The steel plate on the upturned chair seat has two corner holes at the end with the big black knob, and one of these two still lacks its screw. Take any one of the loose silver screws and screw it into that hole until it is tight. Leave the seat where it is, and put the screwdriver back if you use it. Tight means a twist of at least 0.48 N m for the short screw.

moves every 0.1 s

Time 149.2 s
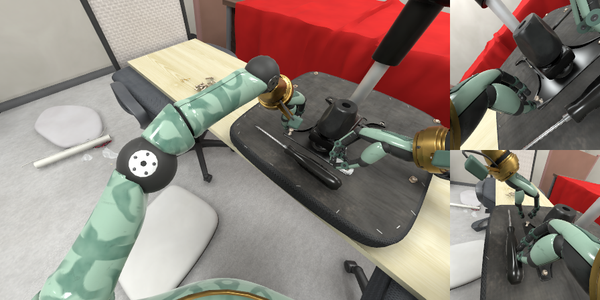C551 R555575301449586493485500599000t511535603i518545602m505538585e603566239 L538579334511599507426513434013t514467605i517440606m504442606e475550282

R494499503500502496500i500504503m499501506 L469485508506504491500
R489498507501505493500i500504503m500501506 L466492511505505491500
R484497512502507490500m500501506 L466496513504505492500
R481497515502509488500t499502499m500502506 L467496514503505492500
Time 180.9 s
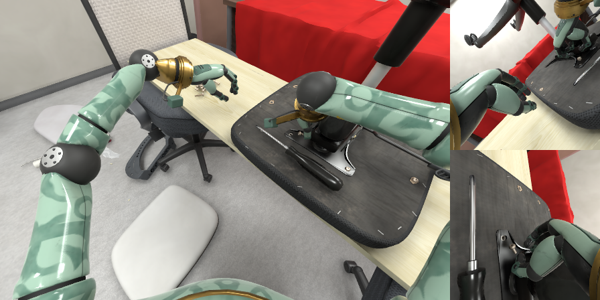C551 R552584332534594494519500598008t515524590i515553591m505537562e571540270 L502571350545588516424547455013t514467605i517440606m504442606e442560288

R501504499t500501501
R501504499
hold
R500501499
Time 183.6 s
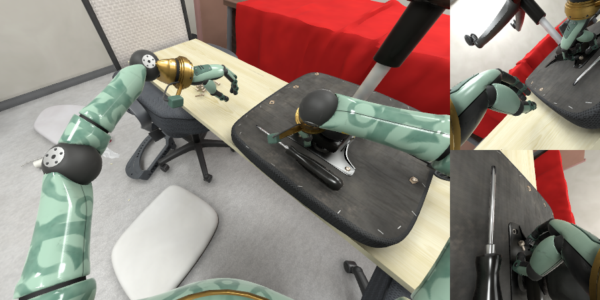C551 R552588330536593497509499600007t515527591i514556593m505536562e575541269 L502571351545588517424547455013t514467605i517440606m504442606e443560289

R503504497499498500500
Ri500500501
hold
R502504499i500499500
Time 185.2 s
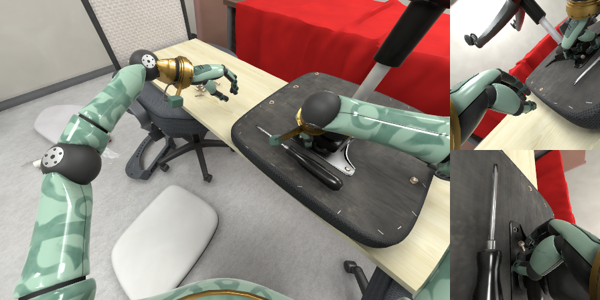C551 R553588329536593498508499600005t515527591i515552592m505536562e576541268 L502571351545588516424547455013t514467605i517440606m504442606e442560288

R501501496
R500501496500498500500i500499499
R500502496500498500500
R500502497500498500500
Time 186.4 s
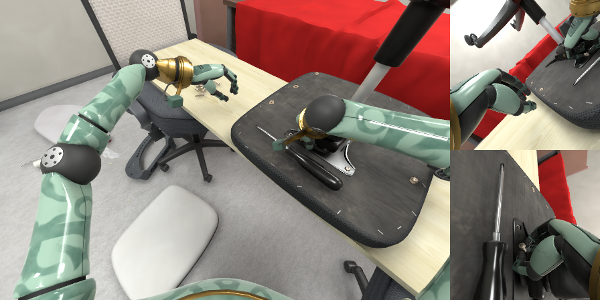C551 R553589328536593498504501600003t515528590i515551591m505536562e578541267 L502571351545588516424547455013t514467605i517440606m504442606e442560288

R501502500495501500500
R501502499496501500500t500504500i501495500
Rt500503500i501496500
R500501498t500503500i500501500
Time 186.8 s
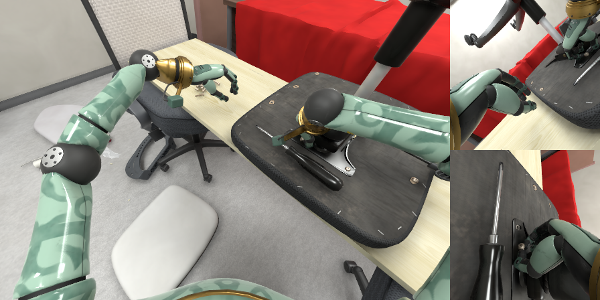C551 R553589328536593494505505600000t515532591i516547591m505536562e577541268 L502571351545588516424547455013t514467605i517440606m504442606e442560288

Rt500499499i499500500
Rt500501498i500498499m500500499
R501500499i500497499m500500497
Rt500502499
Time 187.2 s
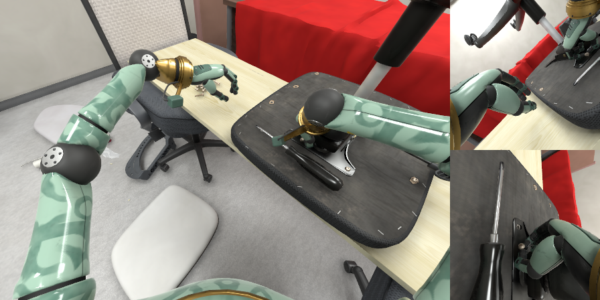C551 R553589327536593494505505600000t515532590i516546591m505536560e577541268 L502571351545588516424547455013t514467605i517440606m504442606e442560288

R500500499m500500497
R500501499t500501500i500499500m500500497
hold
hold
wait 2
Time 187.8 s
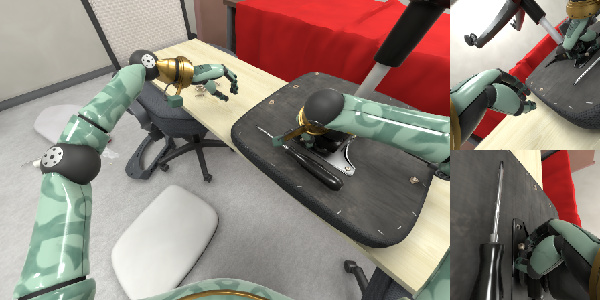C551 R553589328536593494505505600000t515531590i516546591m505536557e577541268 L502571351545588516424547455013t514467605i517440606m504442606e442560288

R500500499t500502499
R500498499i500498499m500501499
R499496499
R498495499t501503499
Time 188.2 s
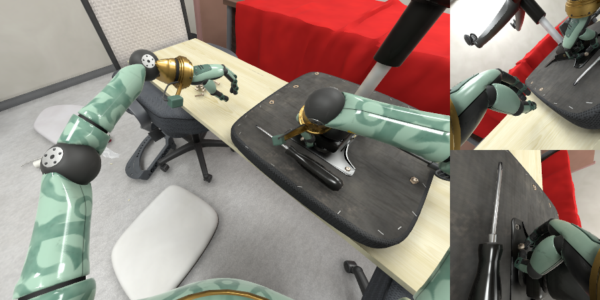C551 R553588327536593493505505600000t515532590i516546591m505537556e576541268 L502571351545588516424547455013t514467605i517440606m504442606e442560288

R498494499t500501500i500498500
R497493499
R496493500m500500501
R495495500t500502499
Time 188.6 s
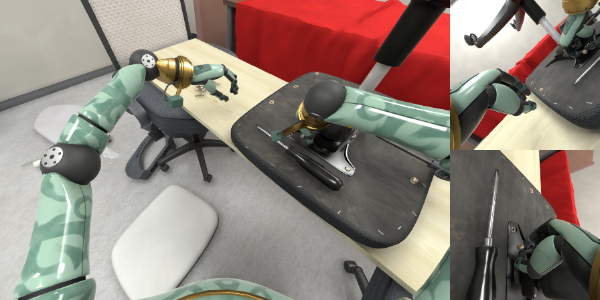C551 R551586328536593494505505600000t515531590i516546592m505537556e575540268 L502571351545588516424547455013t514467605i517440606m504442606e442560288

R497497500
hold
hold
hold
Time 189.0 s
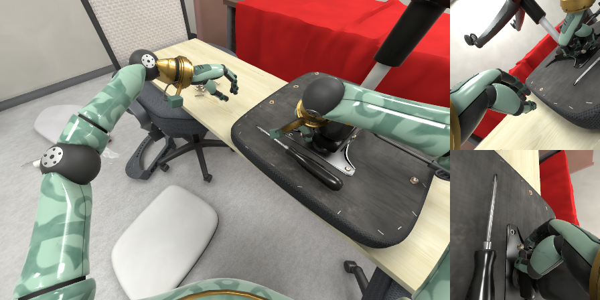C551 R551585328536593494505505600000t514532590i516546592m505537557e574540268 L502571351545588516424547455013t514467605i517440606m504442606e442560288

R496498502
R491496506
R486497510
R482498512501500500500t500501500i500499499
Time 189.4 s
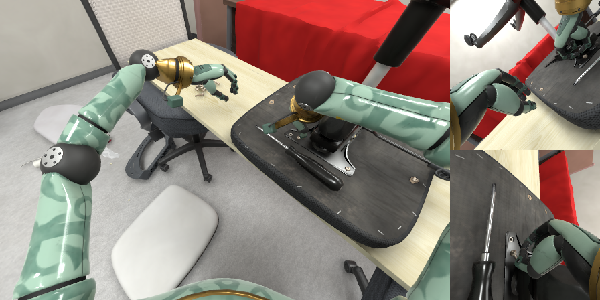C551 R548584330536593493505505600000t515533589i516545591m505537557e570539270 L502571351545588516424547455013t514467605i517440606m504442606e442560288

R482500513502499500500
R489501509t500501500i500498499
Rt500502499
Rm500500499
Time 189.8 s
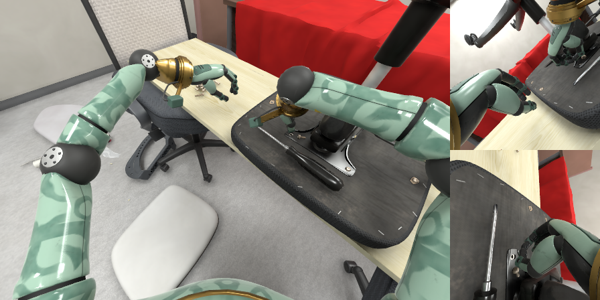C551 R542584335536593495504504600000t515534589i516544591m505537557e565540273 L502571350545588516424547455013t514467605i517440606m504442606e442560288

Ri500498499
R500500499t500501500i500499500
hold
hold
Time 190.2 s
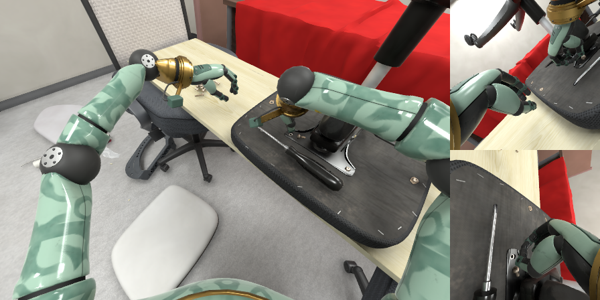C551 R542584335536593495504504600000t515534589i516544591m505537556e565540273 L502571350545588516424547455013t514467605i517440606m504442606e442560288

Rm500500501
R502500497501500501500t501500500
R505500495503499502500t500497500i499503500m500499503
R508500493505498504500t500494501i499507501m500499504
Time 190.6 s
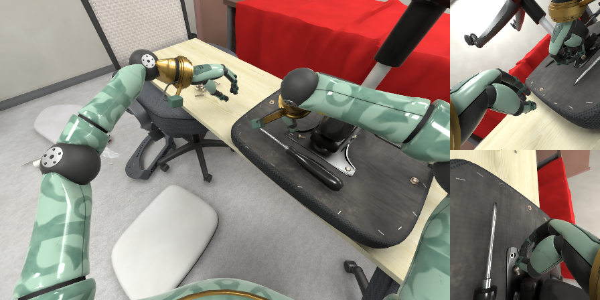C551 R543584334535594497504502600000t515533590i516545591m505537557e567540272 L502571350545588516424547455013t514467605i517440606m504442606e442560288

R511501490508498506500t500493501i499508501
R512501489509498506500i499506500m500499503
R512501489508498506500m500500502
R511503491506498505500
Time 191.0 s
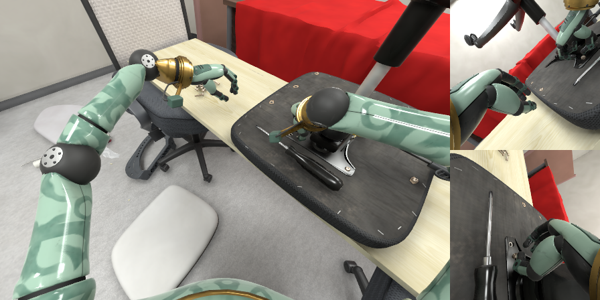C551 R548584331526596510501489599004t515527591i515552592m506536561e579541265 L502571350545588516424547455013t514467605i517440606m504442606e442560288

R508505495
R505505497501500501500m500501501
R503504498
R502502499
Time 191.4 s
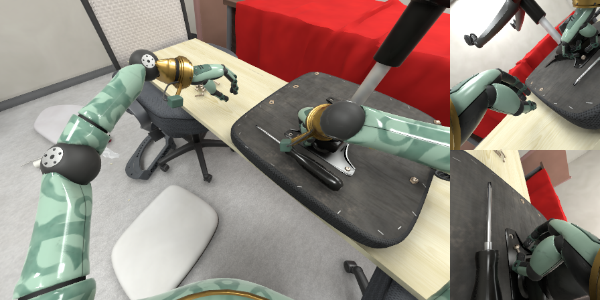C551 R551586329523596514500486599006t515526591i515553591m506536562e583542263 L502571351545588516424547455013t514467605i517440606m504442606e442560288

hold
hold
hold
R500502498
R500504498
